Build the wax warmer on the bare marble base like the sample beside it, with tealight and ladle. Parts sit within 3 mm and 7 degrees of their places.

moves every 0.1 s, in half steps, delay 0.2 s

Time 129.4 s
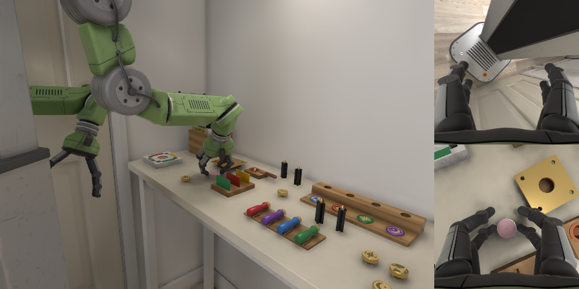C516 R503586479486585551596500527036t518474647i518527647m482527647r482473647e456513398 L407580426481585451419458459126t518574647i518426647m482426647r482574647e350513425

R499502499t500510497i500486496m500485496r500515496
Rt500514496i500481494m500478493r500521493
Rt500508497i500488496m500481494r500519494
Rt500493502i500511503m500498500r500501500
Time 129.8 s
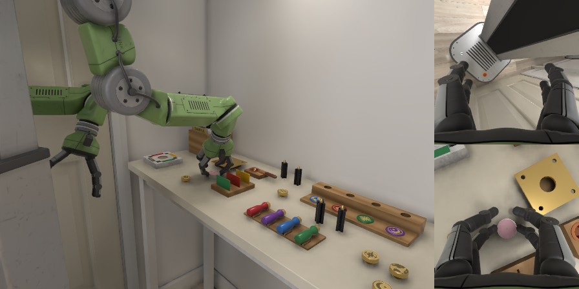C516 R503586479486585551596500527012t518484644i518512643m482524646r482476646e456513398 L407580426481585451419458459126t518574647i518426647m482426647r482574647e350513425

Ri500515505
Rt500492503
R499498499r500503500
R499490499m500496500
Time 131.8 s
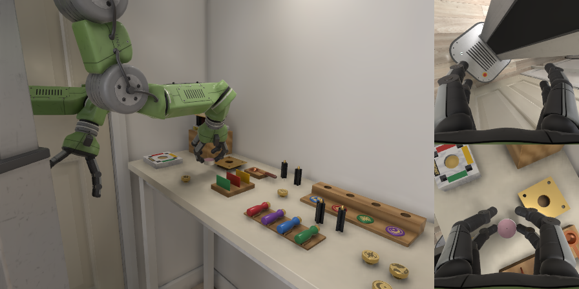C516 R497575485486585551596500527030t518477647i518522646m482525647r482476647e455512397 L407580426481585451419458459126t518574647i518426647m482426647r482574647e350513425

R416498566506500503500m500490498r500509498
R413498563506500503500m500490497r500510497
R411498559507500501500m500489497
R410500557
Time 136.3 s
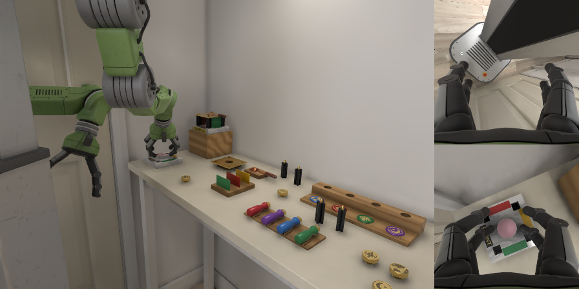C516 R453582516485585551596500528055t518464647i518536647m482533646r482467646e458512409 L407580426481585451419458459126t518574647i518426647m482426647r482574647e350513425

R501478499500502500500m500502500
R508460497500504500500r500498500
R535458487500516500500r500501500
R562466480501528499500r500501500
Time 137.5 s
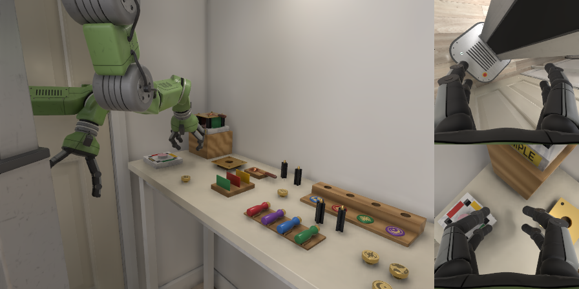C516 R482572507509584554599500483055t518464647i518536647m482536646r482464647e458512399 L407580426481585451419458459126t518574647i518426647m482426647r482574647e350513425

R579498471501540499500e499500499
R579498468500540497500e500500503
R577496467500538497500e501500504
R576496468501538499500e503500508
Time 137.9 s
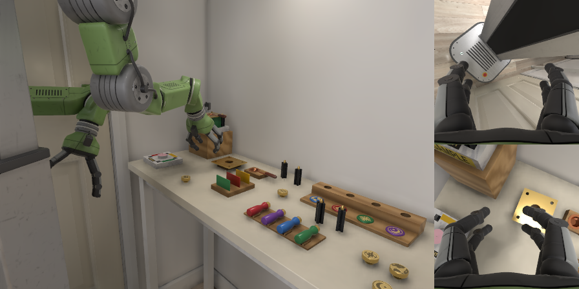C516 R500572501523583550590501457056t518464647i518536647m482537646r482464647e457512399 L407580426481585451419458459126t518574647i518426647m482426647r482574647e350514425

R576498468503538497500e506500511
R577496467501538496500e509500514
R576496465500538497500e511500517
R576498465500538497500e514500520
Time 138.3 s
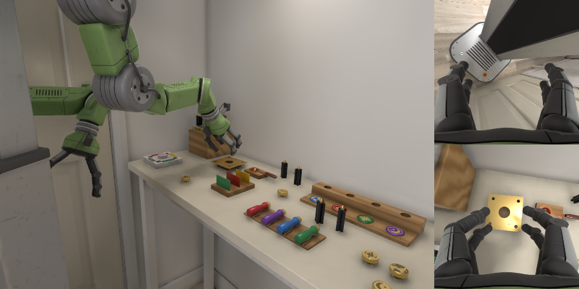C516 R517572495537583543575501434056t518464647i518536647m482537646r482464647e458512400 L407580426481585451419458459126t518574647i518426647m482426647r482574647e350513425

R576496465500538497500e517500522
R575496464500538497500e519498524
R575496464500538497500e523498525
R576496462500538497500e526496528
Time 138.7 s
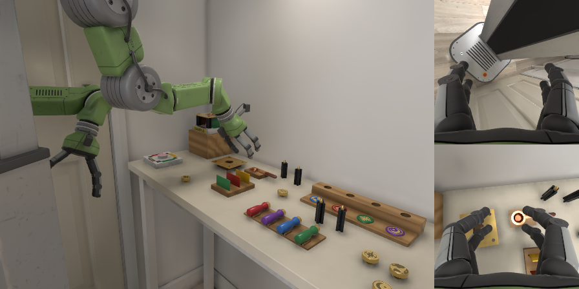C516 R534571487548582531554500416056t518464647i518536647m482537646r482464647e461512404 L407580426481585451419458459126t518574647i518426647m482426647r482574647e350514425

R575496461500538497500e529498528 Le500498500
R570496463500536497500
R552502473500528497500
R532508481500518497500
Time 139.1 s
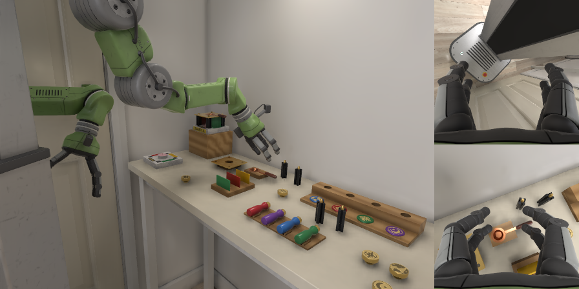C516 R550571479556581517529500404056t518464647i518536647m482537646r482464647e466512410 L407580426481585451419458459126t518574647i518426647m482426647r482574647e350513425

R515506490
R504500496500502500500
hold
hold
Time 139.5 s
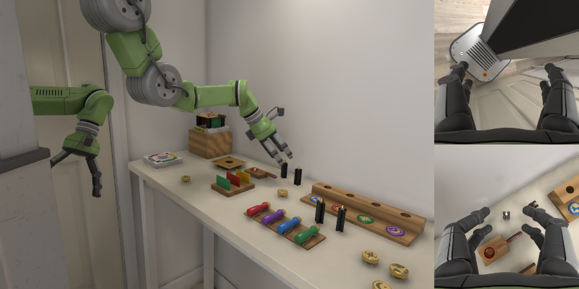C516 R559572475559580509514500401056t518464647i518536647m482537646r482464647e470511413 L407580426481585451419458459126t518574647i518426647m482426647r482574647e350513425

hold
R497498500
hold
R494498500
hold
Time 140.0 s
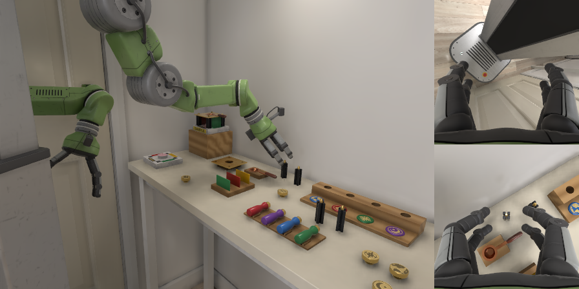C516 R559572475559581509514500401056t518464647i518536647m482537646r482464647e470511413 L407580426481585451419458459126t518574647i518426647m482426647r482574647e350513425

hold
hold
R500514500500504500500t500506500i500494500m500494500r500506500
R500530500500508500500t500511500i500489500m500489500r500511500
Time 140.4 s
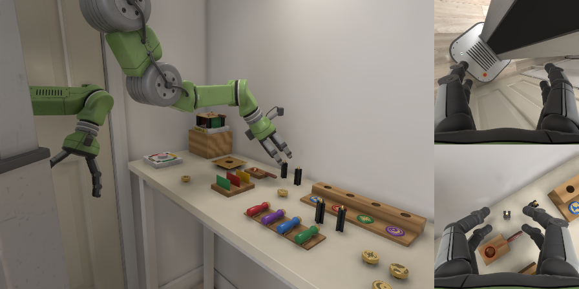C516 R558572475559581509514500401056t518464647i518536647m482537646r482464647e470511413 L407580426481585451419458459126t518574647i518426647m482426647r482574647e350513425

R500540500t500512500i500488500m500488500r500512500
R499538499t500513500i500487500m500488500r500513500
R499528499t500513500i500487500m500488500r500513500
R499516499t500506500i500489500m500488500r500512500
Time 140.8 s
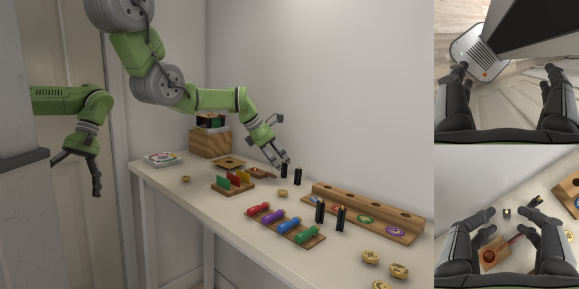C516 R559579475559581506511500401033t518476647i518525647m482526647r482474647e471511415 L407580426481585451419458459126t518574647i518426647m482426647r482574647e350513425

R499508499t500506500i500494500m500495500r500506500
Ri500496500m500495500r500504500
Rt500507497i500490496m500492497r500509496
R499502499t500512494i500481491m500484493r500516492
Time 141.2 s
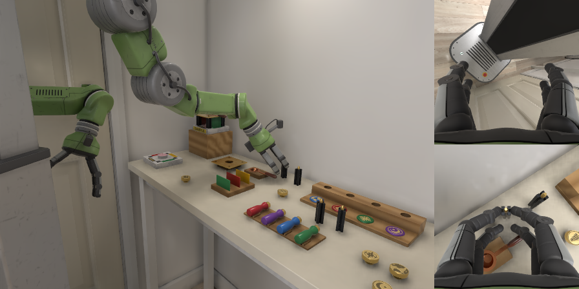C516 R559582475559581506511500401013t518486647i518515648m482515647r482487647e472511416 L407580426481585451419458459126t518574647i518426647m482426647r482574647e350513425

Ri500482492m500487494
Rt500509496i500486494m500495497r500506497
Rr500505498
hold
R499498499t500510496i500484493m500493497r500506497
R499492499t500511496r500507497
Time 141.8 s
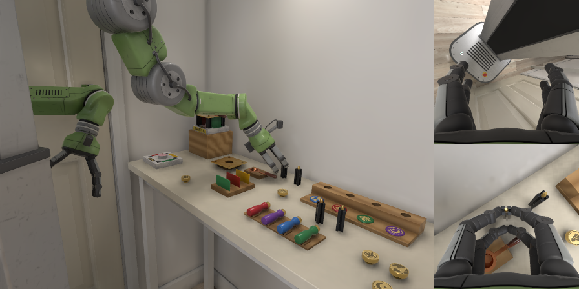C516 R559582475559581506511500401011t518487646i518513646m482507643r482495643e472511416 L407580426481585451419458459126t518574647i518426647m482426647r482574647e350513425

R499482499
R499468499t500511495m500493497
R499458499
R497464497
R499472499t500510496i500485494m500494498r500505498
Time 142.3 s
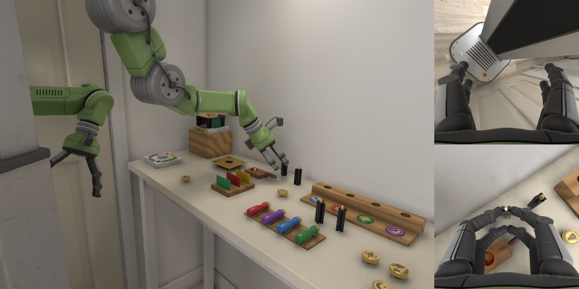C516 R559579475559581506511500401010t518487646i518513646m482507643r482495643e471511415 L407580426481585451419458459126t518574647i518426647m482426647r482574647e350513425

R499486499
hold
hold
hold
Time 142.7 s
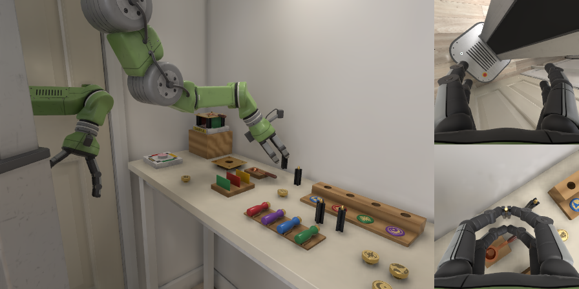C516 R558574475559581507511500401011t518487646i518513647m482507644r482495643e471511414 L407580426481585451419458459126t518574647i518426647m482426647r482574647e350513425

hold
Rt500509496i500486494m500495498r500505498
Ri500487494
R500498497m500496498
hold
Ri500486494m500495497
Rt500510496i500485494m500494497r500506497
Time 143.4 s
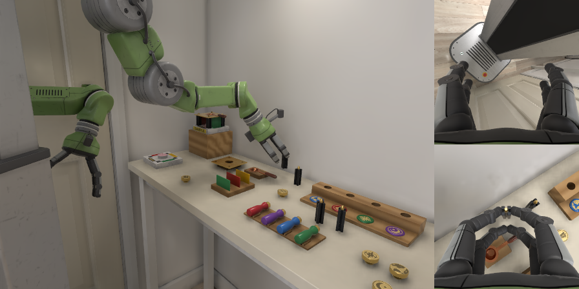C516 R559574475559581506511500401011t518487646i518513646m482507644r482495643e471511414 L407580426481585451419458459126t518574647i518426647m482426647r482574647e350513425

hold
R492496503499496499500i500484493m500493497r500507497
R482496510499488499500
R469498520500478497500
R455498529499468496500
R447500532497462494500
